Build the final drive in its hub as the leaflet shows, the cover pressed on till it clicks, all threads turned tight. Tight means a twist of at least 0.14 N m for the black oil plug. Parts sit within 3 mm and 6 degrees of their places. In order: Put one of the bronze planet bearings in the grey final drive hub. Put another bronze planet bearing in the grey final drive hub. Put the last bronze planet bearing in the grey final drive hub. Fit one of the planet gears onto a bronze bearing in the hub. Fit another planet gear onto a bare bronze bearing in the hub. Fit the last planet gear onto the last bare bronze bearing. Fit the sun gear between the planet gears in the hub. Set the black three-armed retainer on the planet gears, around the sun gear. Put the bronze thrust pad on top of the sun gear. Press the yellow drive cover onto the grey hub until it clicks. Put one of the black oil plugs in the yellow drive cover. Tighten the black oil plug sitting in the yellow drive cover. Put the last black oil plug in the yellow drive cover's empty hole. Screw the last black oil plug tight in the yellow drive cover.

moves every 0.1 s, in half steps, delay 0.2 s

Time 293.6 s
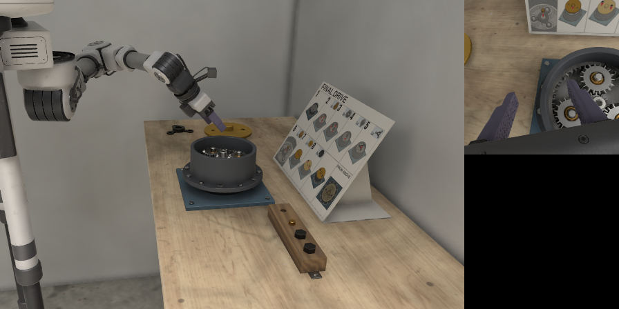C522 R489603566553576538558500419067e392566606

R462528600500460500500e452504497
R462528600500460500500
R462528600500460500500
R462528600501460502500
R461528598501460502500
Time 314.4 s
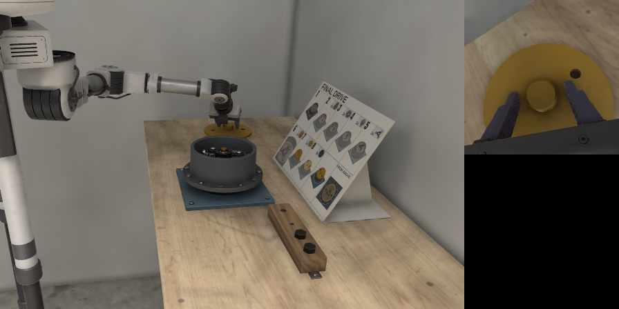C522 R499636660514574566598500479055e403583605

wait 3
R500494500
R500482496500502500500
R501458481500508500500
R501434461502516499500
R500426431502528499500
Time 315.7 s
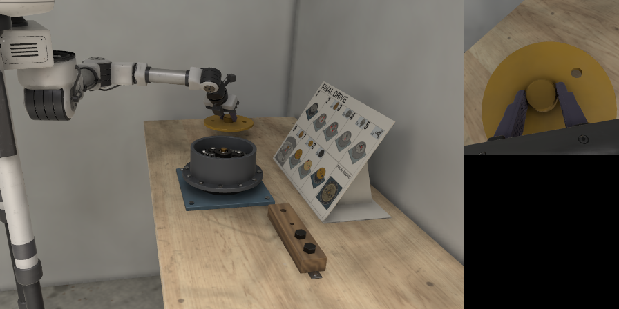C522 R499621640532574559588500453039e390575607

R500452394500542500500
R502452393500540500500
R500450394500540500500
R499452393501542497500
R498458391501542497500
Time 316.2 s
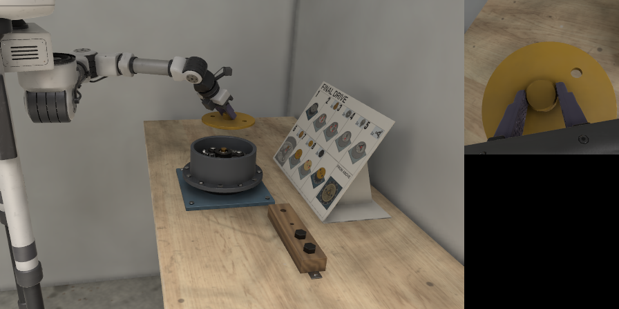C522 R500610614550574544566500425039e382569606

R498464391500542500500
R497470389500542500500
R499474388499542498500
R498484386499542498500
R497490385499542498500e510498501
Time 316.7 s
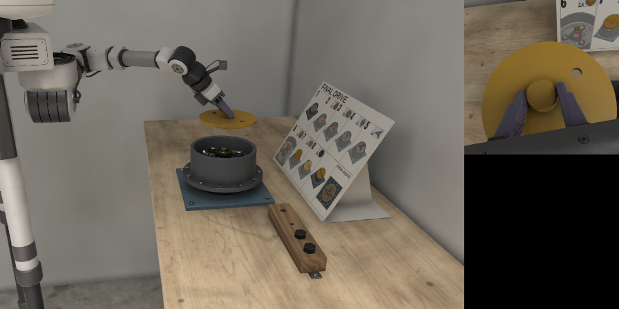C522 R499602587562574524536500407039e379567606

R494496384500540500500
R494498384499540498500
R494502384499542498500
R494502388499540498500
R494502404500534500500
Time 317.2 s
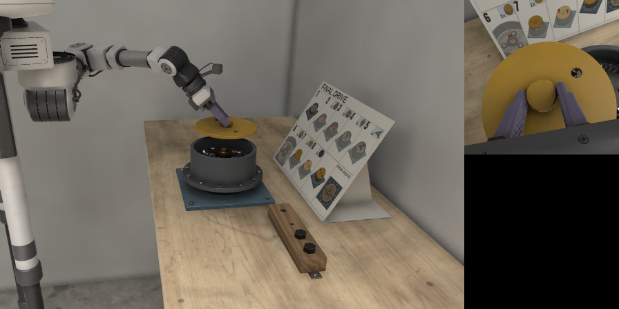C522 R498601559567574500501500400039e384567606

R494500430500524500500
R496500461500514500500
hold
hold
hold
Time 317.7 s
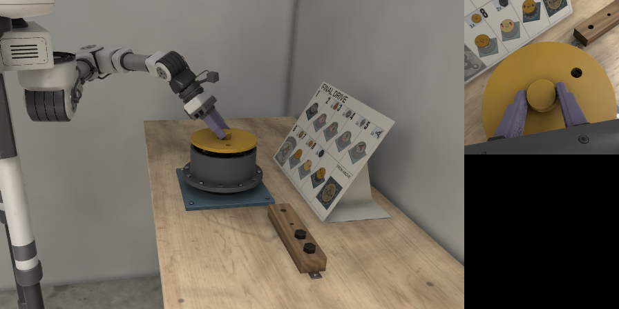C522 R497602541565574486479500402039e391568606

R498496501501500497500
hold
R498500501
R500504500
R500508500
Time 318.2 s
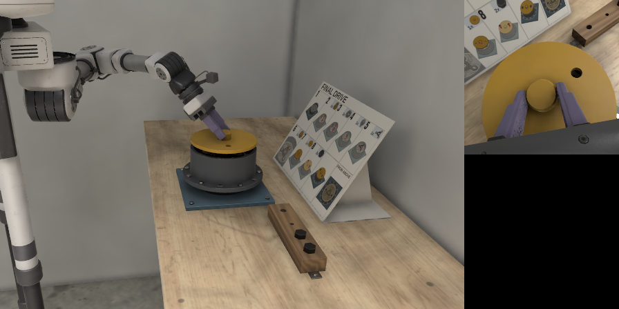C522 R497602541566574486479500402039e390568606

R499508498
R497510499
R497512499
R498510501
R500506500499500498500
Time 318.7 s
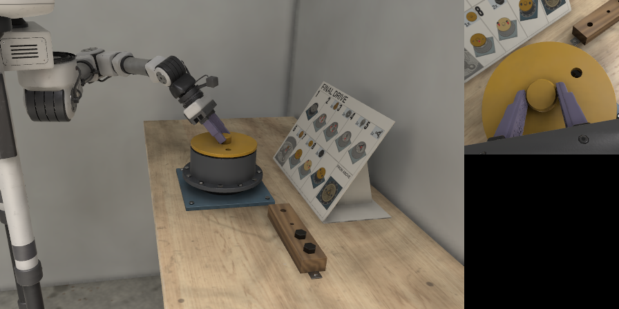C522 R497606541566574486479500402039e390570607

R502514499
R503526498
R504534500
R506542499
hold
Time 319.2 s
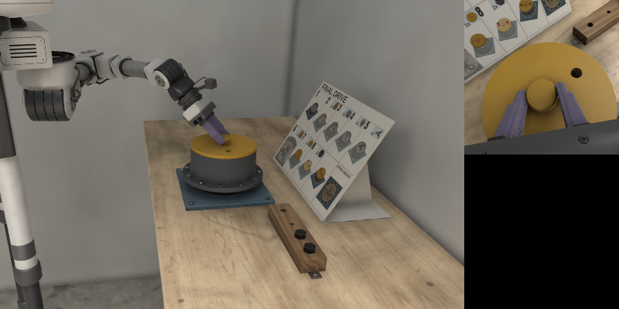C522 R497606541569571485478501402040e389573607

R506538499
hold
hold
R503522501
R500506500
R500500500
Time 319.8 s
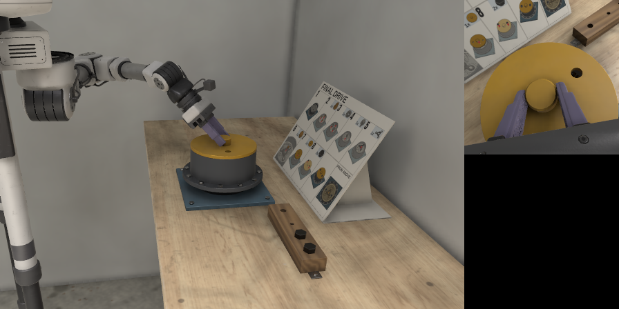C522 R497607541569571485478500402039e388574607

R500494500
R500492500
hold
hold
R500498500500500500515
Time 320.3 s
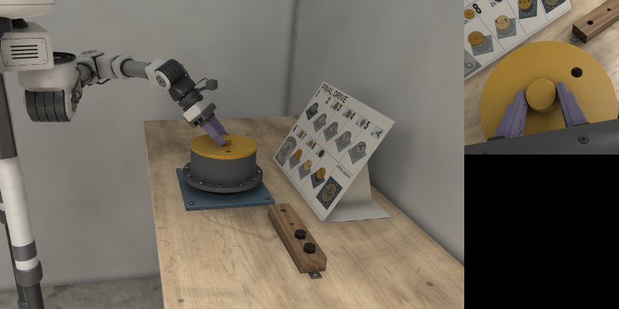C522 R497607541566574485478500402039e390572607

R500500500
hold
hold
hold
hold
hold
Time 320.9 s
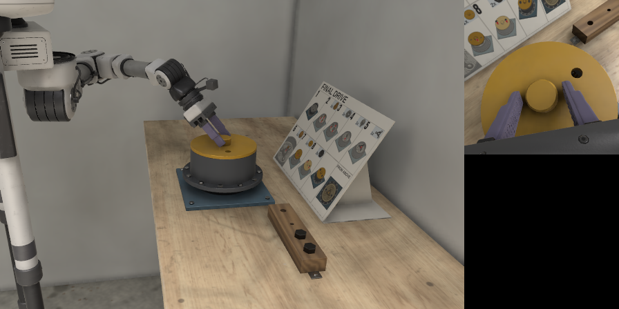C522 R497607541566574485478500402054e390572607

hold
hold
R497502499
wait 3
R500494500
R500484500
R502474499
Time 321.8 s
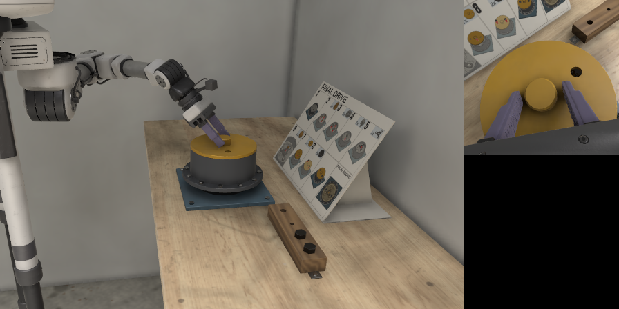C522 R497606541566574485478500402054e390572607

R502466496501498502500e509470500
R512454481503496505500e538444494
R526446460503494510489
R542468432504490519500
R553496415504486523500
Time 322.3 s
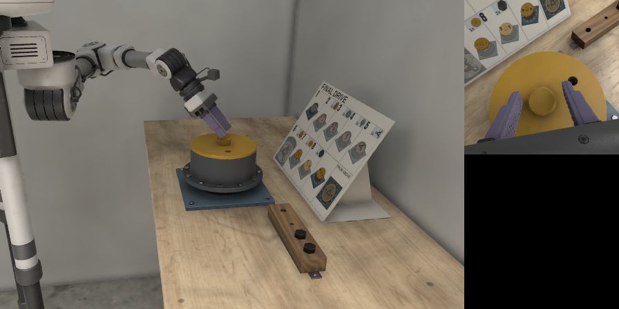C522 R499597537564576488481500402054e397562605

R557524406503484526500
R555538407503484526500
R553544408503484526500
R553542408503484526500
R554542405500486525500
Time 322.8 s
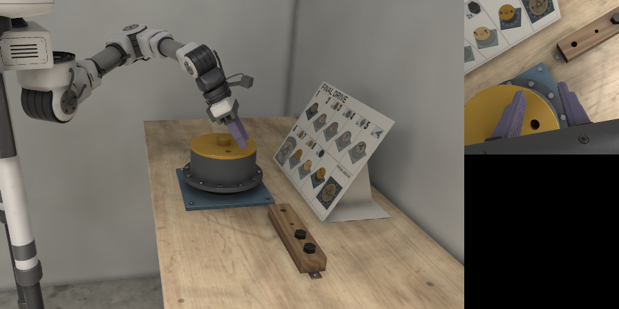C522 R513602515546589497493500400043e435549591

R554542405500486525500
R553542408499486526500
R552542406499484526500
R552542406498484524500
R553540403498486524500
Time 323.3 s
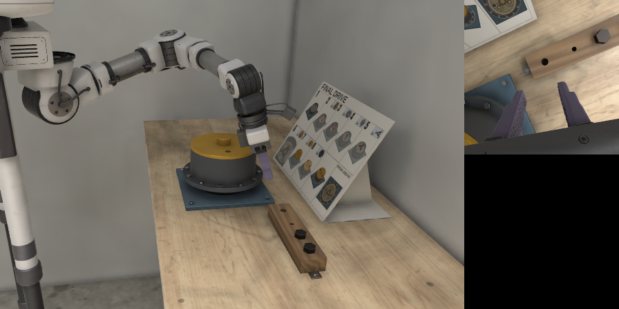C522 R527612492525597502507500400043e462551565

R554540405496486525500
R552538409495486524500
R544534424497488520500
R534524442496490514500
R519512469
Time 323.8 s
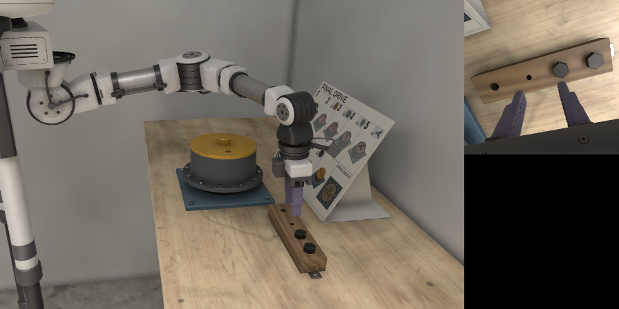C522 R539622469503600501518500402043e477561536

R508504491498498501500
hold
hold
hold
hold
hold
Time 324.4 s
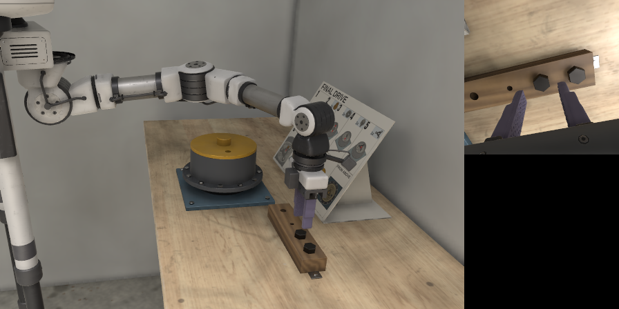C522 R542624465500600500521500402043e479563530

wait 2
R498518501
R498538501500498500500
R500548500
R501540497500498500469
R499524498
hold
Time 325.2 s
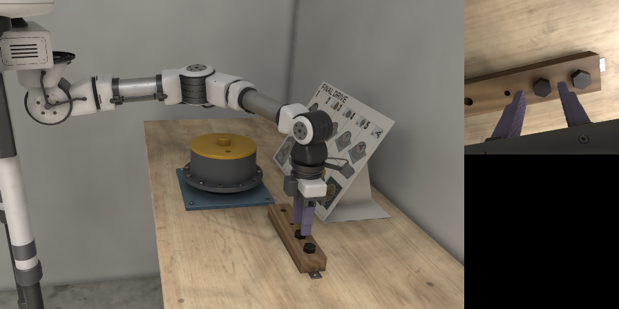C522 R542631465500600500522500402043e479567530

hold
hold
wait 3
R500488500
R498474504
R490452522500494500500
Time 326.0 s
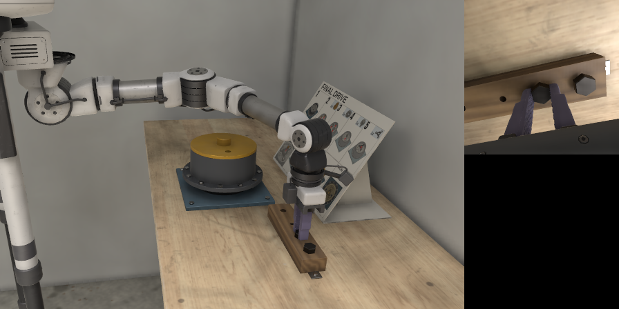C522 R541633465500600500522500402023e479567530

R477438545500486500500
R463438572500478500500
R450450590501472502500
R447460601499468503500
R446460604499466503500
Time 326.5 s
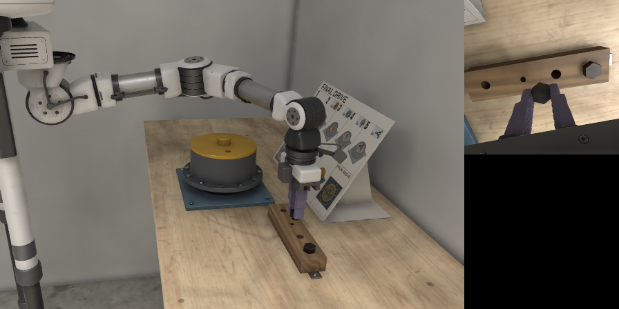C522 R536620475501600500532500405023e474559545

R446460604501466502500e443474599
R445458602501468502500
R445460602500468500500
R445460602500468500500
R445460602501466502500
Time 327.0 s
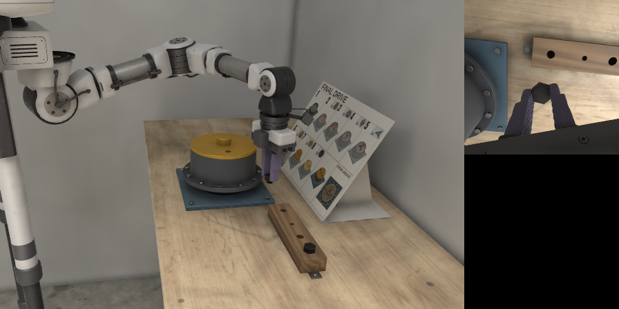C522 R523610501500600500557500418023e460551569

R445458602499466503500
R448458603501468502500
R448460603500468500500
R447462601500468500500
R445468602500466500500e408488548
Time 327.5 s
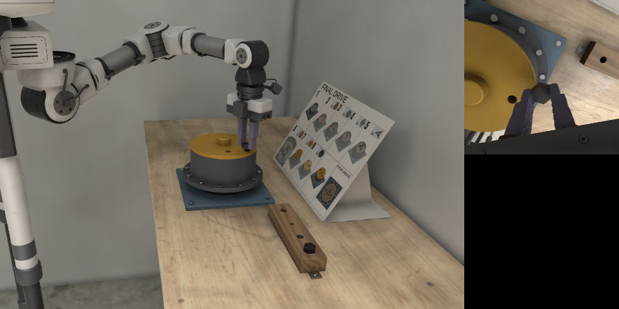C522 R509600526500600500578500437023e439544586

R445490602501464502500
R450518598501464502500
R460538576501470502500
R473542550500478500500
R488528523
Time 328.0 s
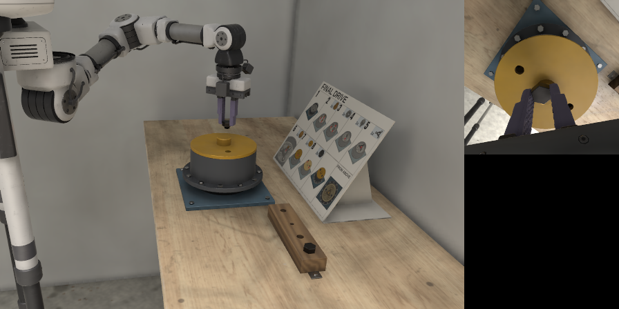C522 R496598551500600500593500463023e417544597

R496512509500496500500
hold
hold
hold
R501502497
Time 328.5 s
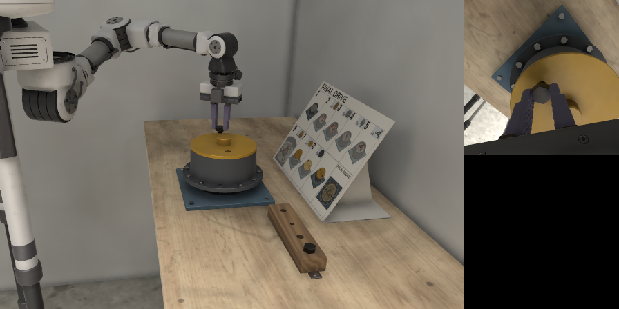C522 R493603555500600500595500470023e414545598

R500506496
R498510497
R499512498
R500514500
R500516500500508500500
R500512500500544500500
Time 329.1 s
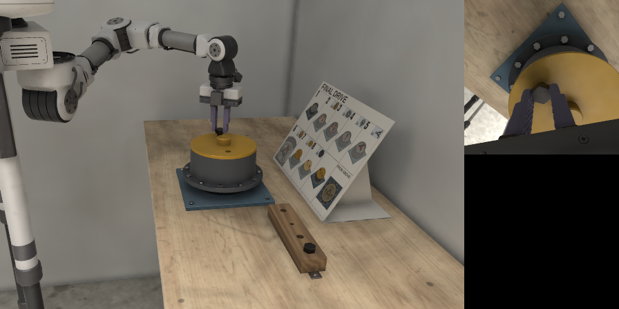C522 R493606555500600500595500470023e415546598

R499506498500584500500
R499506498498608501500
R499504498498614501500e506542510
R499504498500616500500
R499504498500618500500
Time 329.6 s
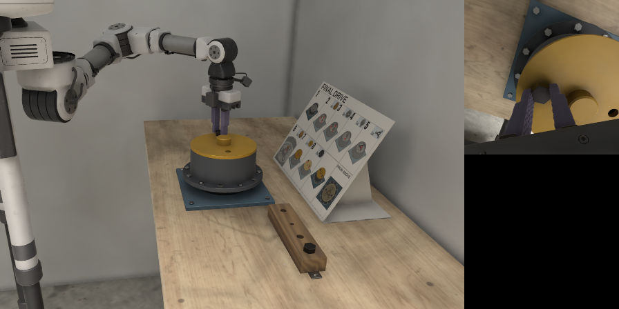C522 R493606555500600500549500413023e415552600

R499504498499616503500
R500504500501616502500
R500504500501616502500
R500504500501616502500
R500504500500616500500
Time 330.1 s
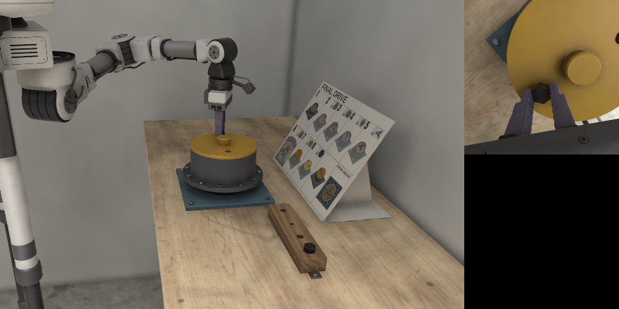C522 R493606555500600500454500411023e417559601

R500504500501616502500e503508501
R500504500501616502500e502496499
R500504500501616502500
R500502500501616502500
R500502500501616502500e504512500
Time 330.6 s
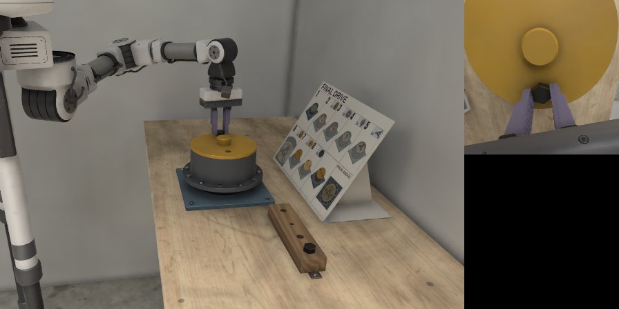C522 R493606555500600500402500479023e417561601

R500502500501616502500e499488498
R500502500501616502500
R500502500501616502500
R502502499501616502500
R502502499501616502500e499486498
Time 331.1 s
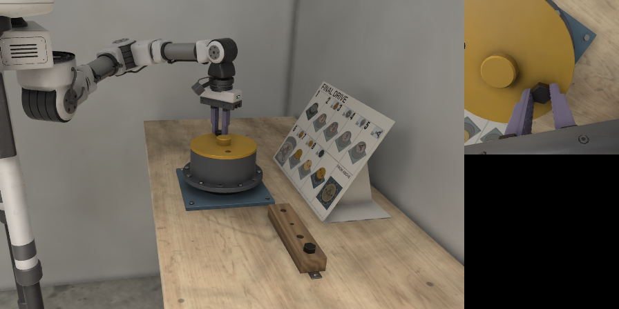C522 R493606555500600500436501576023e417562602

R502502499501616502500
R500502500501614502500
R500502500501608502500
R502502499500572500500
hold
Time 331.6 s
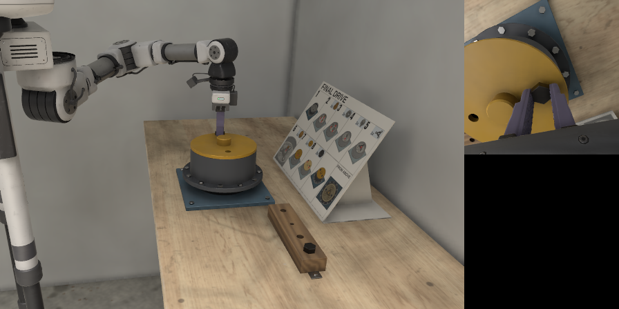C522 R493606555500600500517500598023e418563601

hold
hold
R502502499500500500511
hold
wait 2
R500500500
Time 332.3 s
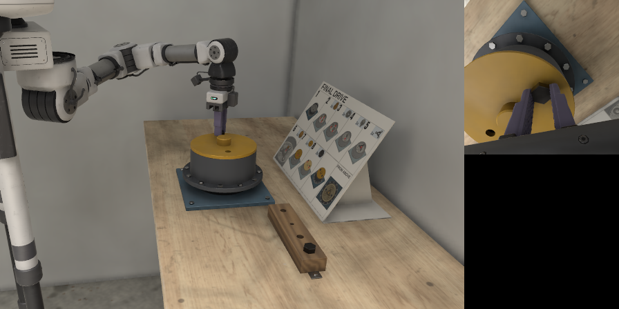C522 R493606555500600500531500595030e418564601

hold
R498498501500474500500
R500500500500432500500
R500500500502398499500
R500500500502386499500
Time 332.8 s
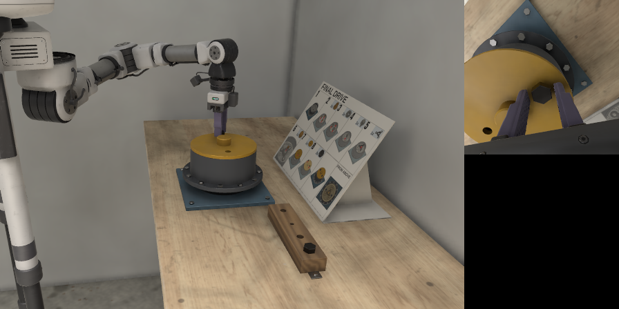C522 R493606555500600499512501599034e418563601

R500500500500382500500e494468497
R500500500498382501500
R500500500500382500500
R498500501500384500500
R500498500500382500500
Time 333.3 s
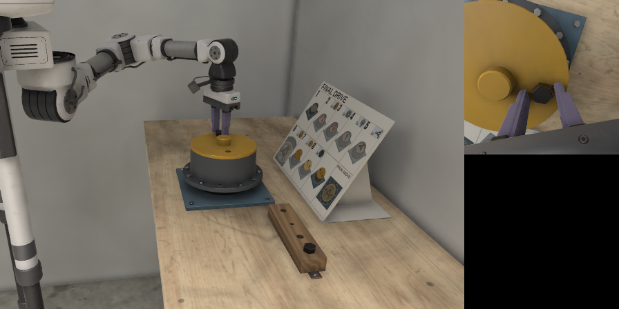C522 R493606555500600500417500556034e417556601

R500498500500382500500
R500500500500382500500
R498500501502384499500
R498500501502384499500
R500498500499382498500e496490498
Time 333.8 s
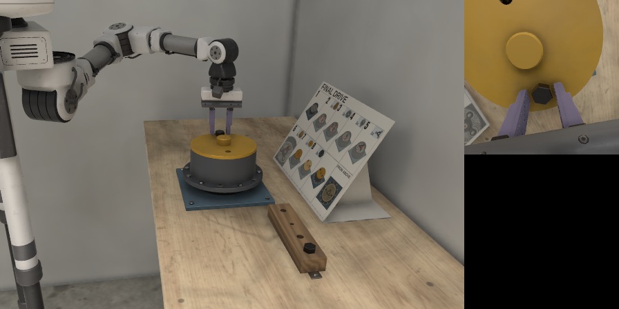C522 R493606555499600500405500469034e415548599

R500500500499382498500e497498499
R500500500499382498500
R500500500500384500500e502500499
R500498500500382500500e503502501
R500502500500382500500e503504501
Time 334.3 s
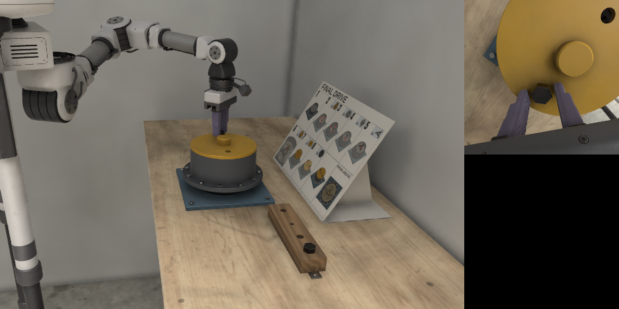C522 R493606555500600500475500403034e414545598

R500500500502382499500e500500500
R499500498500384500500
R500498500500384500500e501506502
R500500500500382500500e501504502
R500500500500382500500
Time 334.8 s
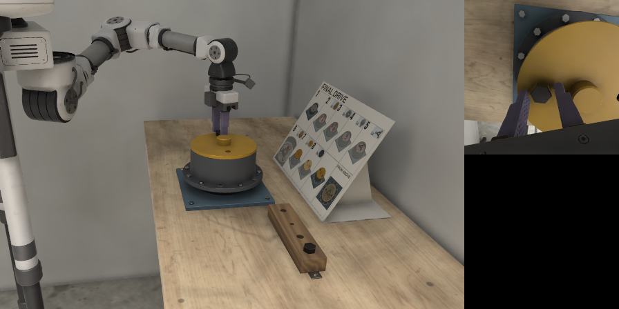C522 R493606555500600500569500427034e414545598

R500500500500382500500e500500500
R500500500502382499500e500502500
R500500500500408500500
R500500500500450500500
hold
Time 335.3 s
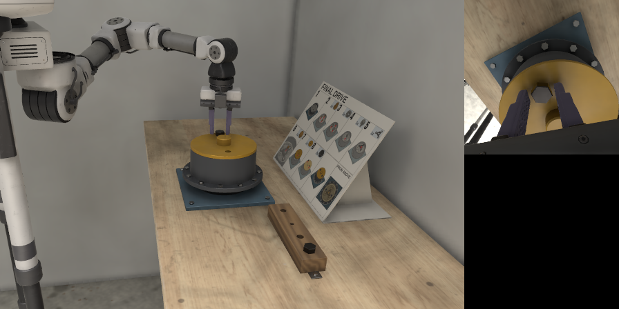C522 R493606555500600500598500519034e414545598

hold
R500500500500500500479
R500500500
hold
hold
hold
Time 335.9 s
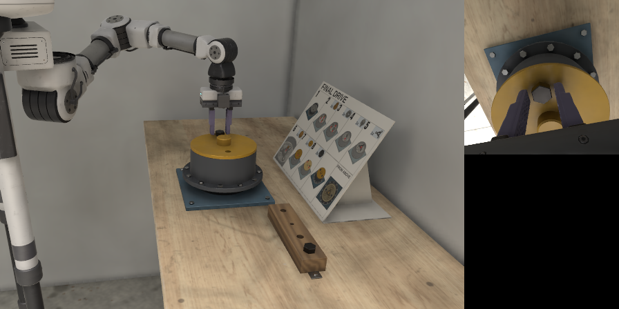C522 R493606555500600500598500522023e414544598

hold
R500500500500526500500
R500500500500568500500
R500500500500604500500
R500500500500616500500
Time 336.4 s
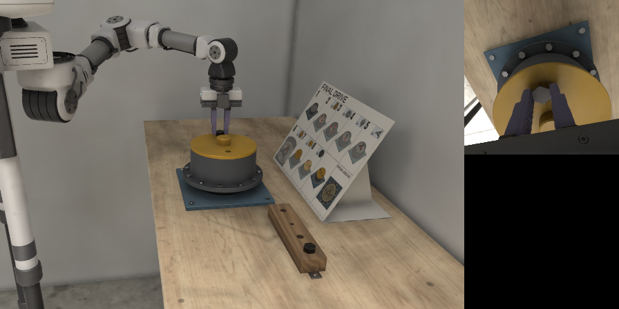C522 R493606555500600500600500493023e414546598

R500500500500618500500
R500500500500618500500e509540508
R500500500500620500500
R500500500500620500500
R500500500500618500500
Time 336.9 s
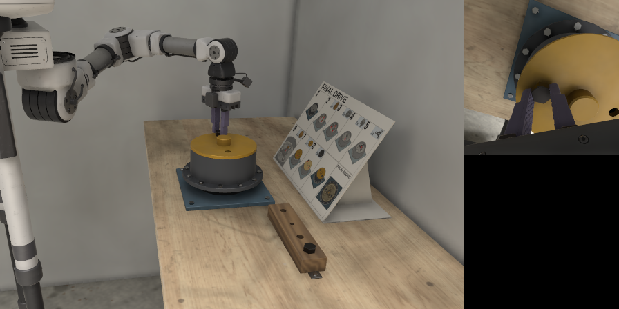C522 R493606555500600500546500411023e416555601

R500500500501618502500
R500500500501618502500
R502500499500620500500
R502500499500620500500
R502500499500618500500e503498498
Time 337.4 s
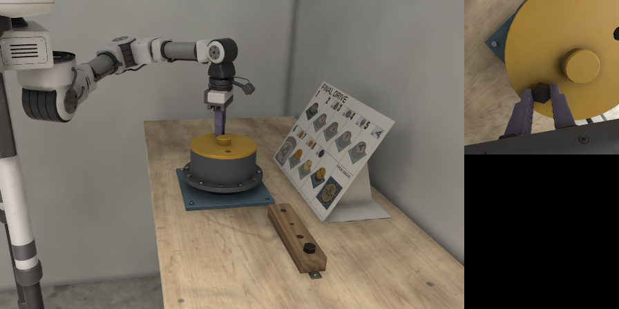C522 R493606555500600500458500409023e417561601

R499500498500618500500
R499500498500618500500
R499500498501620502500e504510500
R499500498501620502500e499486498
R499500498500620500500
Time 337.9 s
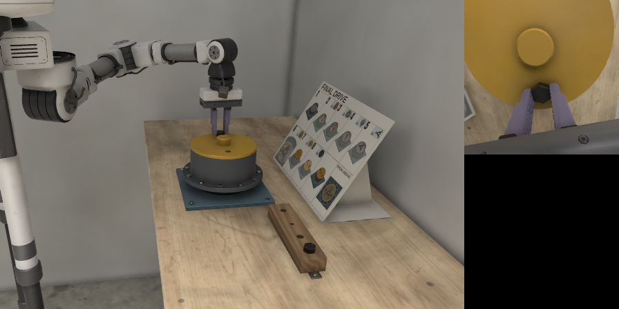C522 R493606555500600500400500498023e418563602

R499500498500618500500
R499500498501618502500e504508500
R499500498501618502500e499486498
R499500498501620502500e499486498
R499500498501620502500
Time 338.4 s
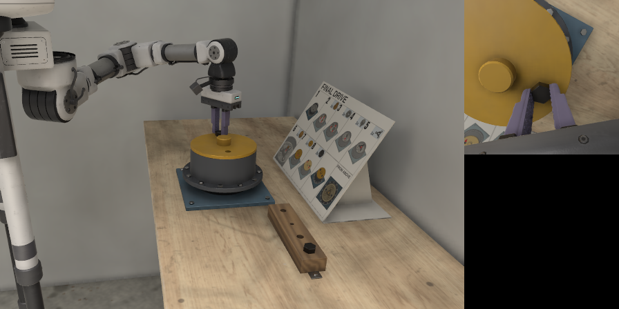C522 R493606555501600500437500578023e417562601

R499500498501620502500
R499500498501618502500
R499500498501594502511
R499500498501554502500
hold
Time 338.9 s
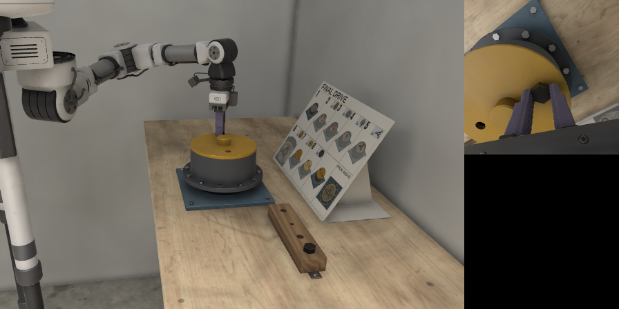C522 R493606555500600500529500596023e418565602

hold
hold
hold
hold
R500500500500456500500
R500500500500410500500
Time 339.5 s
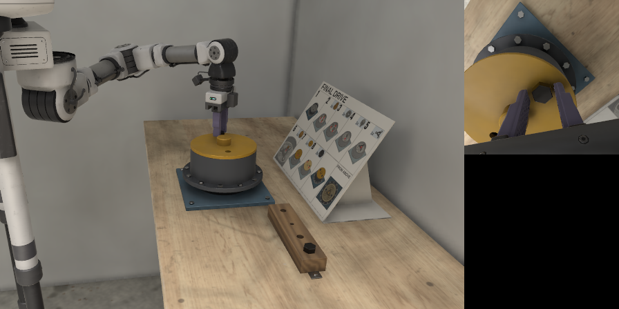C522 R493606555500600500536500593034e419565601

R500500500500384500500
R501500502499382498500
R499500503500382500500
R500500500500382500500
R499498498500384500500
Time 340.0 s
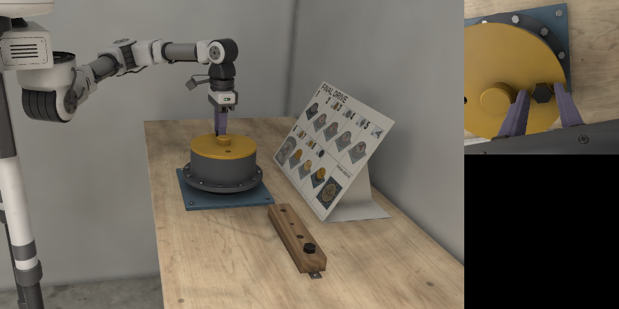C522 R493606555500600500451500587034e417560601

R500500500502384499500
R500500500500382500500
R500500500500382500500
R500500500500382500500
R500500500502384499500
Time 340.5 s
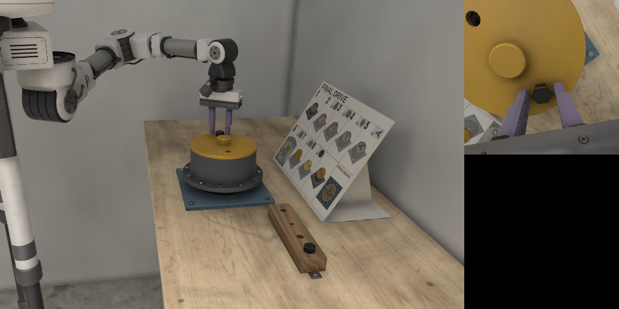C522 R493606555500600500400500505034e416553600

R500500500501384497500
R500500500499382498500
R500500500499382498500e495484496
R501500502500382500500e500498500
R500500500500384500500
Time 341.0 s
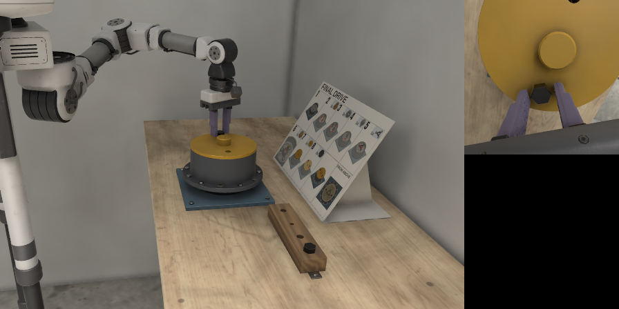C522 R493606555500600500442500418034e414546598

R500500500500382500500e501504502
R500500500500382500500e500502500
R500500500500382500500e500500500
R500500500502384499500e500502500
R499500498502384499500
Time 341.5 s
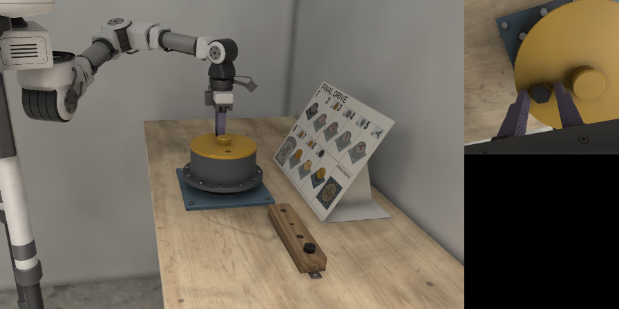C522 R493606555500600500547500412034e415546598

R500500500500382500500e501506502
R501500502500382500500e501504502
R500500500500382500500
R500502500500390500500e501506502
R500498500500428500500
